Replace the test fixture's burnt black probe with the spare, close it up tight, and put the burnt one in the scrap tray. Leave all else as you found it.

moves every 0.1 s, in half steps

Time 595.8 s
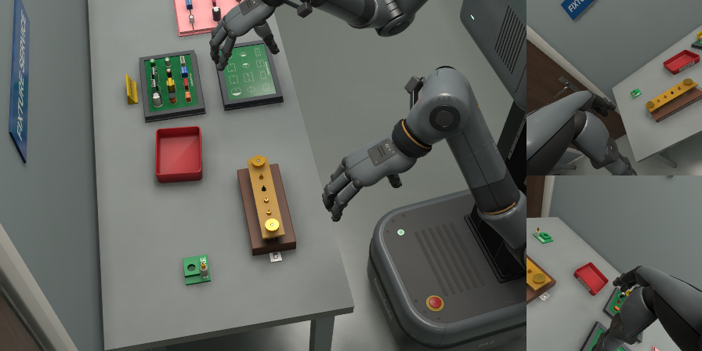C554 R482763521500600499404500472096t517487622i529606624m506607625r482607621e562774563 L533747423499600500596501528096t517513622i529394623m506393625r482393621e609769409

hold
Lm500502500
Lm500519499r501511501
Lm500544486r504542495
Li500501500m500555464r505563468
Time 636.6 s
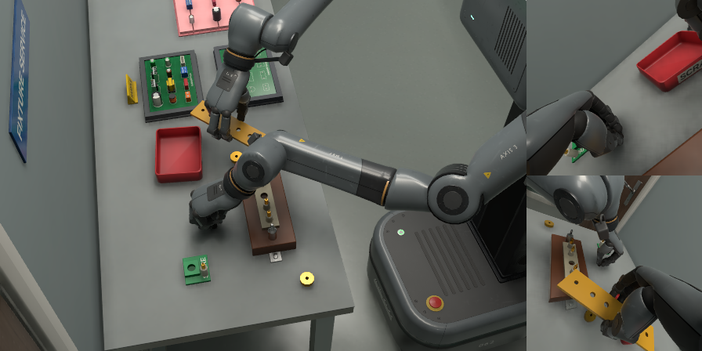C554 R473788495500600500443500418039t517519623i526574624m506574624r486543557e543752583 L463808449500600500599500511002t517463623i524445625m506442625r486457557e575759428

hold
Lt504476490i499513495m500514493
L500500500500498500500t501491497i500505498m500506497
Lt500501500i500499500m500499500
L500500500500500500500t500501500i500499500
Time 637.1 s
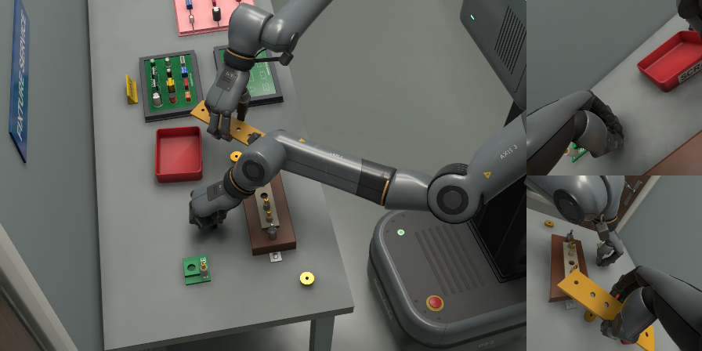C554 R473788495500600500443500418039t517519623i526574624m506574624r486543557e543752583 L463808449500600500599500512005t517464623i524444625m506442625r486457557e575759428

L500500500500502500500t500501500i500498500m500498500
L501498498t500501500i500498500m500498500
L501488498t500504500i501494500m500495500r500500501
L502476501t500511499i501487499m500489499r500501505
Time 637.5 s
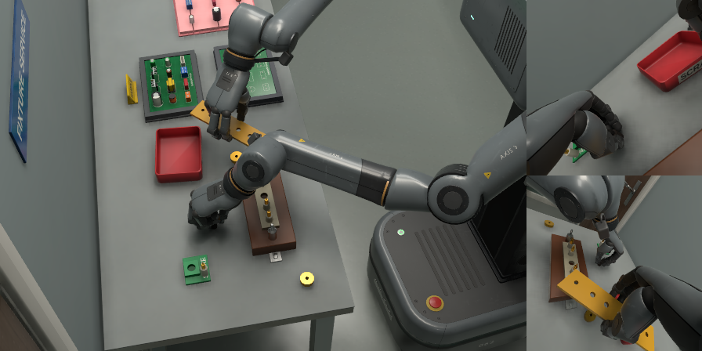C554 R473788495500600500443500418039t517519623i526574624m506574624r486543557e543752583 L463807449500600500599500511011t517467624i525441625m506438625r486457557e575759428

L501462503t500514500i501485500m500486500r500503506
L501454498t500515500i501485500m500487500r500502507
L497448484500498500500r500501505
L496450467
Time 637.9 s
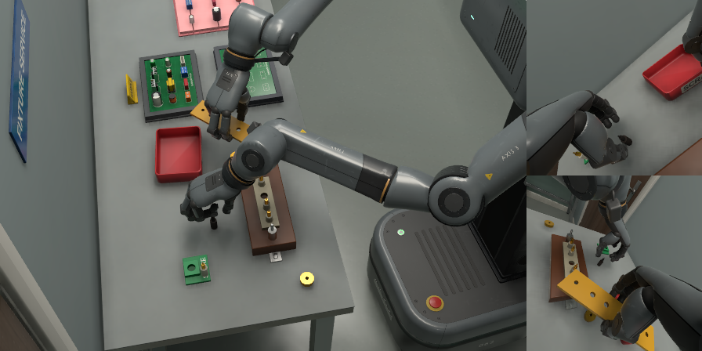C554 R473788495500600500443500418039t517519623i526574624m506574624r486543557e543752583 L463797448500600500599500511043t517483623i526423625m506423625r487460565e574757426

L495464441500496500500r500500502
L492482419500494500500
L491494408500494500500
L490500410500494500500
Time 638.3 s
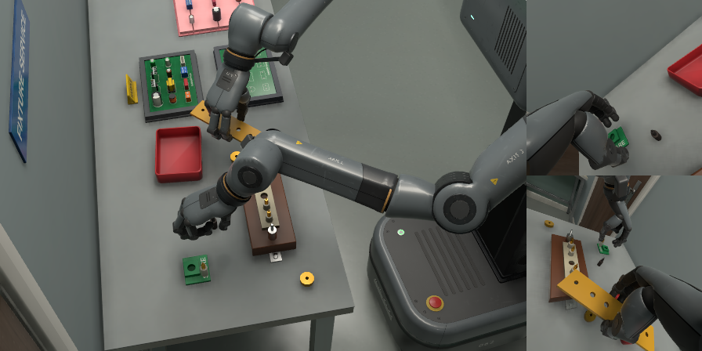C554 R473788495500600500443500418039t517519623i526574624m506574624r486543557e543752583 L461792432500600500599500515046t516485623i526422625m506422625r487460566e574754420

L493506428500496500500
L496512450500496500500
L500510477
L501502492
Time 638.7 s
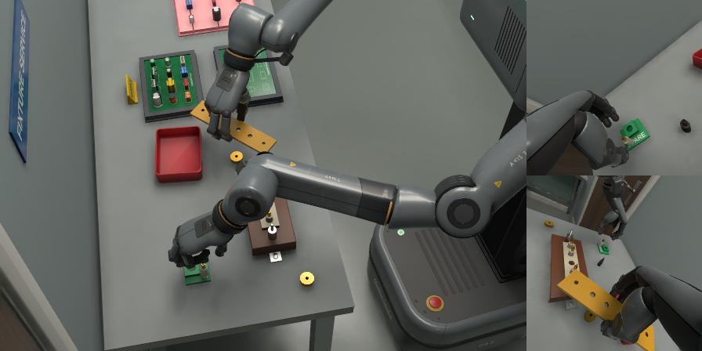C554 R473788495500600500443500418039t517519623i526574624m506574624r486543557e543752583 L460794421500600500598500518046t516485623i526422625m506422625r487460567e574753418

hold
hold
L500508500t500497500i500502500m500503500
L498518499t500491500i499508500m500509500
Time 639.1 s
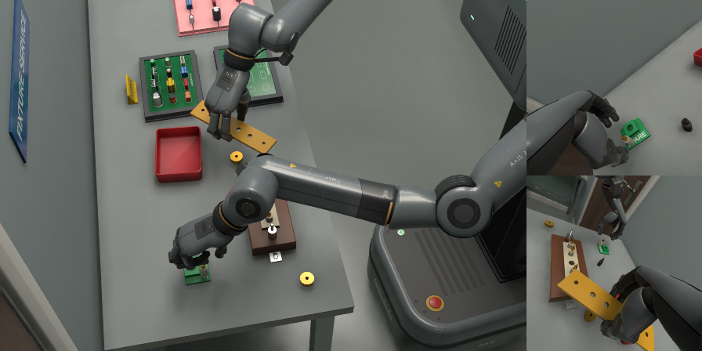C554 R473788495500600500443500418039t517519623i526574624m506574624r486543557e543752583 L460795421500600500598500518043t516483623i526423625m506424625r487460567e574753418

L498528499t500488500i499512500m500511500
L498532499t501492499i500503500m500504499r500500499
L500532500t500501500i500501500m500502500r500499500
L500526500t500498500i500503500m500502500
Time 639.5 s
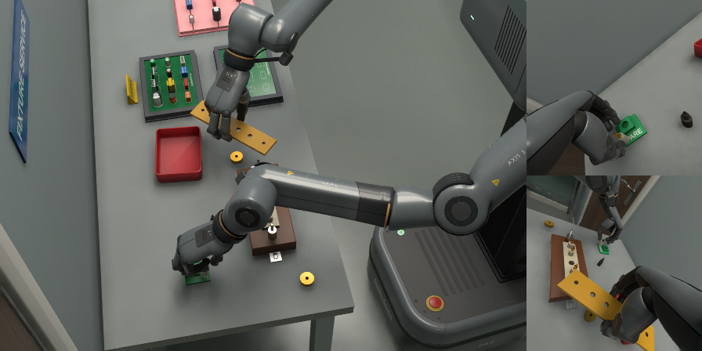C554 R473788495500600500443500418039t517519623i526574624m506574624r486543557e543752583 L460802421500600500598500518028t517476623i526430625m506431625r487460566e574753419

L500518500t501492499i499506499m500506499r500500499
L500514500t500499500i500501500m500502500r500500501
L502510501t500498500i500502500m500502500r500501500
L502510501t501488497i499507499m500506498r500500498
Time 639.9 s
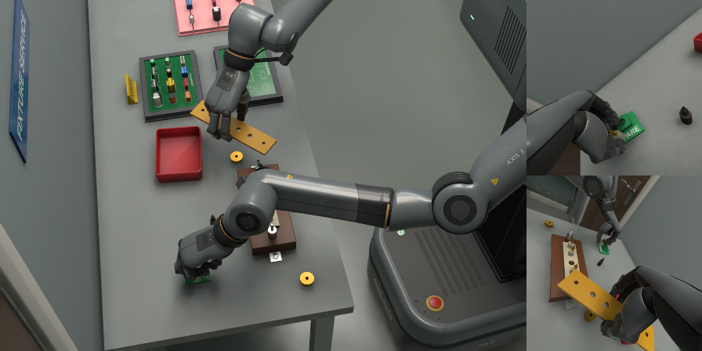C554 R473788495500600500443500418039t517519623i526574624m506574624r486543557e543752583 L460805421500600500598500518020t517471623i525434624m506435624r487460566e574754420

Lt500498500i500501500m500501500r500500499
Lt500504501m500497501r500500501
Lt499508502
hold
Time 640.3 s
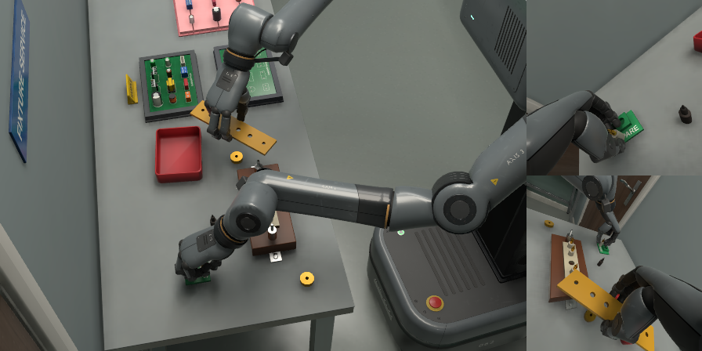C554 R473788495500600500443500418039t517519623i526574624m506574624r486543557e543752583 L460805421500600500598500518021t517472624i525435624m506434625r487460567e574754420

Li500499500
Lt500496500i500502500m500503500
Lt500494500i500504500m500506500
hold
Lt500495500i500504500m500506500
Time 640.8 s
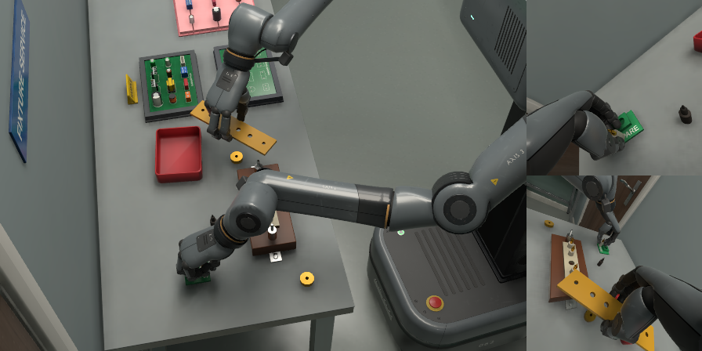C554 R473788495500600500443500418039t517519623i526574624m506574624r486543557e543752583 L460805421500600500598500518013t517468624i525438624m506439625r487460567e574754420

L500500500t500495500i500504500m500506500
Lt500495500i500504500m500506500
Lt500501500i500505500m500501499
Lt500497499i500501500m500503499
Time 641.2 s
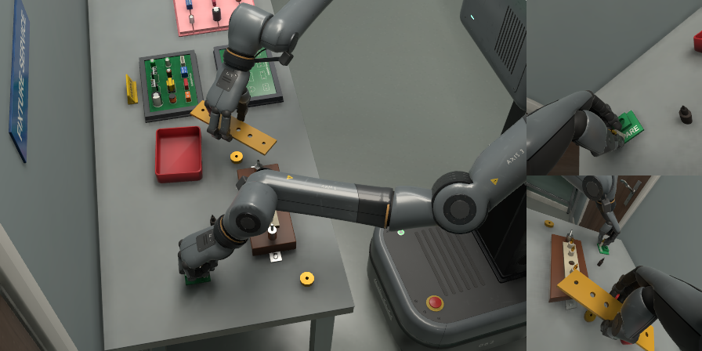C554 R473788495500600500443500418039t517519623i526574624m506574624r486543557e543752583 L459805421500600500598500518007t517466624i525441625m506443626r487460567e574754420

Lt501490497i500503499m500506498r500500499
Lt502483495i500504498m500508497r500500497
Lt501484495i500506498m500508496
Lm500508496r500500497
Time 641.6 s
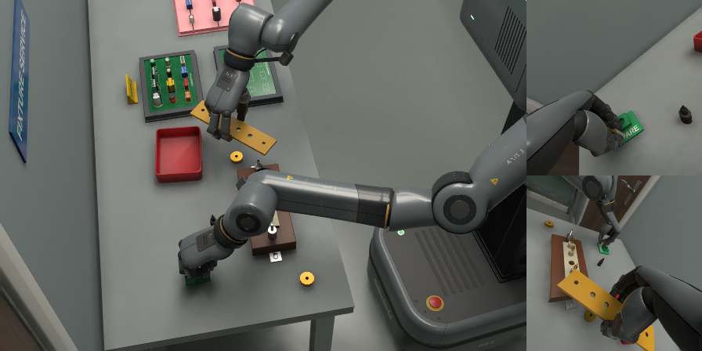C554 R473788495500600500443500418039t517519623i526574624m506574624r486543557e543752583 L460805421500600500598500518004t517463624i525442625m506444625r487460564e574754421

Rt501519496m500491498 Li499507498r500500497
Lr500500497
Lr500500497
L500498500
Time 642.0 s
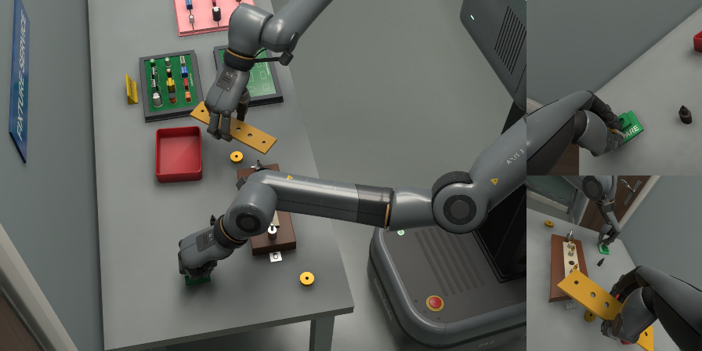C554 R473788495500600500443500418039t516519623i526574624m506575624r486543557e543752583 L460805421500600500598500518004t517464624i524442625m506444625r487460561e574754421

L500488500r500499497
L500476500
L500460500
L501444503r500499499e500488481
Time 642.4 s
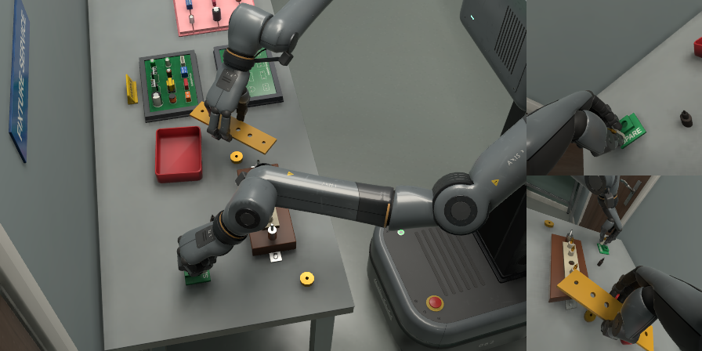C554 R473788495500600500443500418039t516519623i526574624m506575624r486543557e543752583 L459801421500600500598500518004t517464624i524442625m506444625r487459558e574754419

L509426511500502500500
L519420525500504500500
L534432543t500485495i499507497r500499499
L546454562500502500500t501483494i499508497m500509496
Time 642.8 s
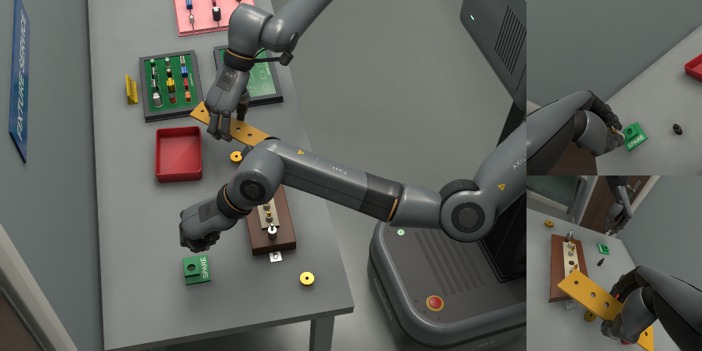C554 R473788495500600500443500418039t516519623i526574624m506575624r486543557e543752583 L464785426499600500599501516004t517464624i524442625m506444625r487458557e576753415

L553476573501504498500t501481493i499509497m500510495
L558492579501504498500t501480492
L561500582501504498500i499509496m500511494
L562502585
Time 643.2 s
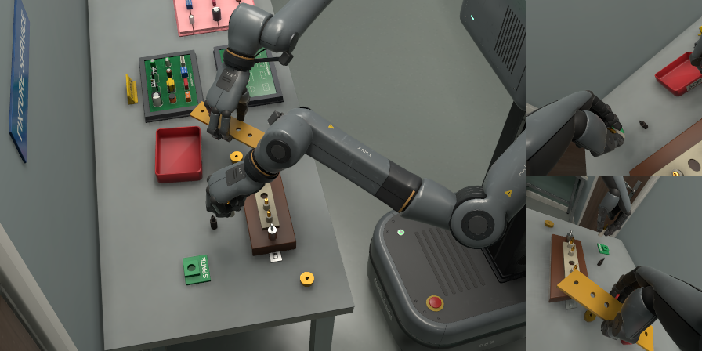C554 R473788495500600500443500418039t516519623i526574624m506575624r486543557e543752583 L476782442500600500599500513003t517463623i524442625m506444625r486457556e582760417

L561502582500504500500
L556508578
L544524562501502498500
L530540542501502498500e519516506
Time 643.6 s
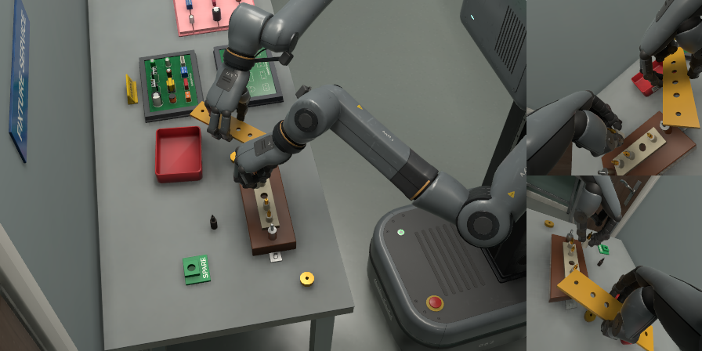C554 R473788495500600500443500418039t516519623i526574624m506575624r486543557e543752583 L488785458499600500599501512003t517463623i525442624m506444625r486457556e588766421

L514546520t501484494i499508497m500510495
L505546504t501487496i499507498m500508497
L502538501
L502526501m500508496
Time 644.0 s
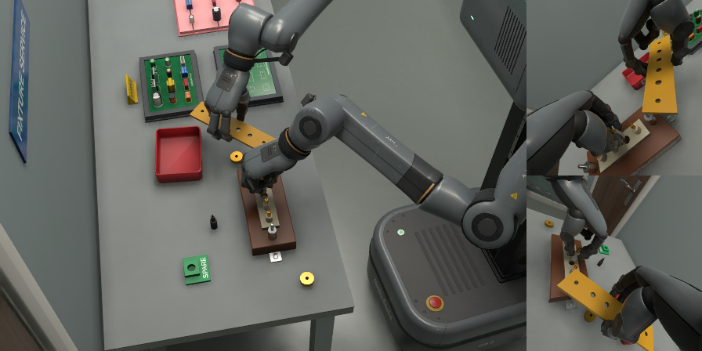C554 R473788495500600500443500418039t516519623i526574624m506575624r486543557e543752583 L489794461500600500599500511004t517463624i524442624m506443626r486457556e591768421

L500514500
hold
hold
hold
L500500500
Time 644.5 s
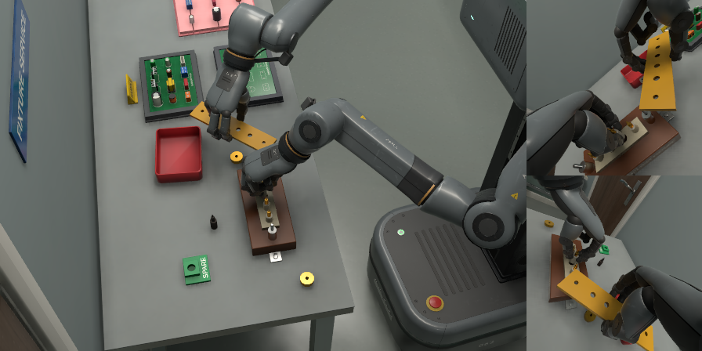C554 R473788495500600500443500418039t516519623i526574624m506575624r486543557e543752583 L489796461500600500599500511004t517464624i524442624m506444625r486457556e591769421

L500504500
L498506499
L501508498
Rt503519496 L500508500
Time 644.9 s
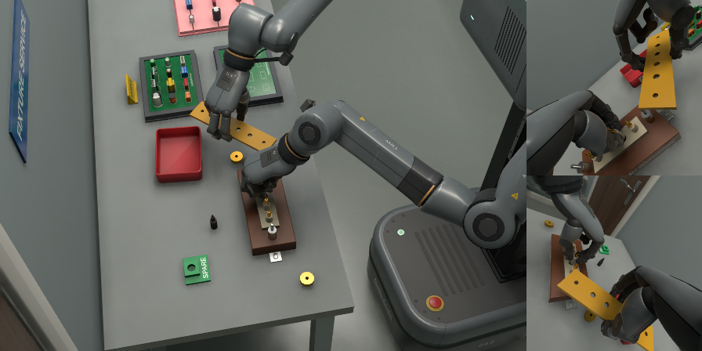C554 R473788495500600500443500418039t516519623i526574624m506575624r486543557e543752583 L489797461500600500599500511004t517464624i524442624m506444625r486457556e592769421

L502508501
L502510501t501485495
L500514500t501483494i499508497m500509496
L498512499t501485495i500507498m500508497
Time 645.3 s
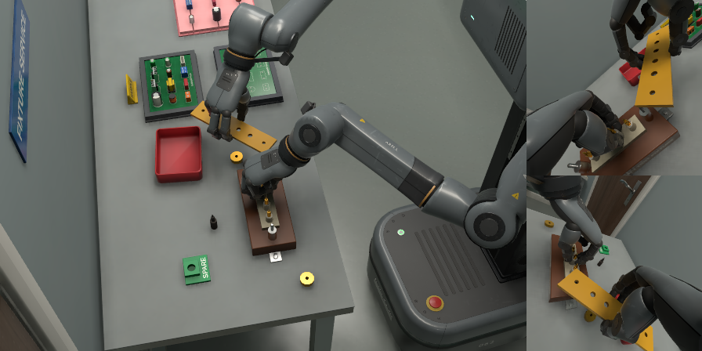C554 R473788495500600500443500418039t517519623i526574624m506574624r486543557e543752583 L489799461500600500599500511004t517464624i524442624m506444625r486457556e592769421

L500510500t501483494i499508497m500509496
L500510500t501481493
L500510500t501480492i499509496m500510495
L500510500
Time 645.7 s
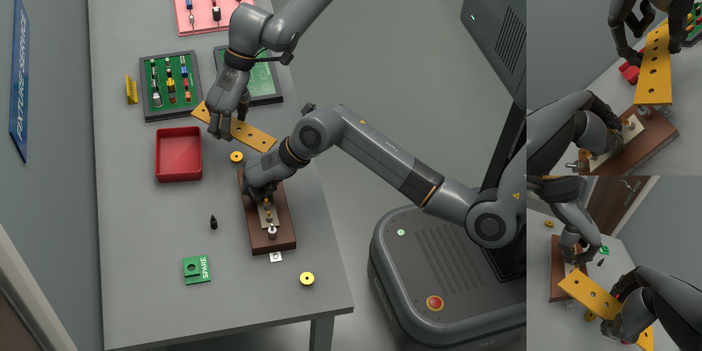C554 R473788495500600500443500418039t517519623i526574624m506574624r486543557e543752583 L489800461500600500599501511003t517464624i524443624m506444625r486457556e592769422

L500512500
L500514500
hold
L498502499500500500500
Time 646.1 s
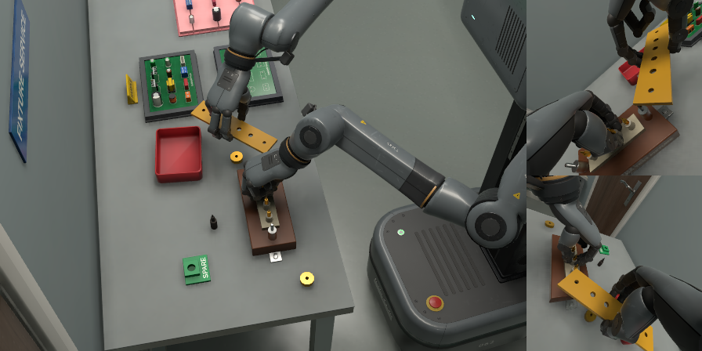C554 R473788495500600500443500418039t517519623i526574624m506574624r486543557e543752583 L489800461499600500599501511003t517464623i524443624m506444625r486457556e593769422

hold
hold
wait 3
L500500500
hold
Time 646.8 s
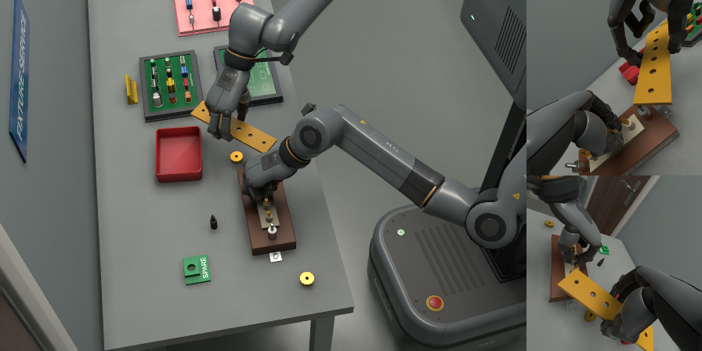C554 R473788495500600500443500418039t517519623i526574624m506574624r486543557e543752583 L489800461499600500599501511004t517464623i524443624m506444625r486457556e593769422

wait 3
Lt501490497i500504499m500505498
L500502500501498498500t500499500i500501500m500501500
Lt500501500i500499500m500499500
L500502500500502500500t500501500i500499500m500498500
